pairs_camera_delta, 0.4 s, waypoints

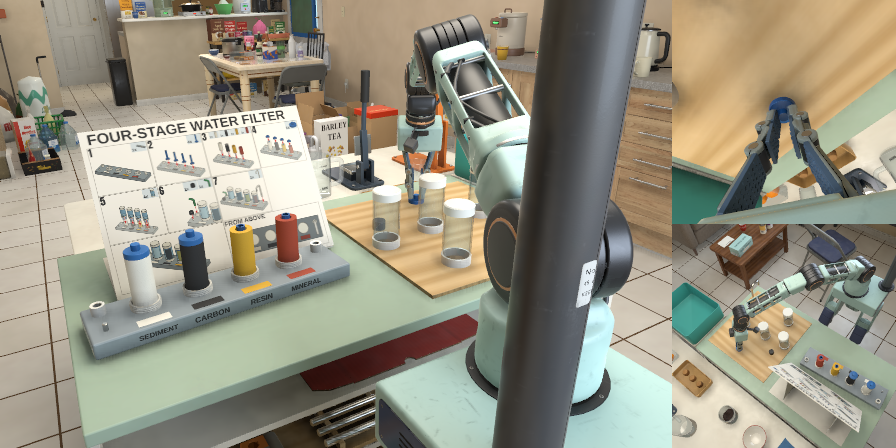R 192 -82 1299, 5 78 62, -100 -2 10, 13. Base. Camera 483, -2 -92 -39

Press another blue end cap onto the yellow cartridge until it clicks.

position x=-2 y=-3 z=-4 rotation rx=+0.0 ry=-0.2 rz=+0.3 grip=-12 | base forward=+0 left=+0 turn_left=+0.0
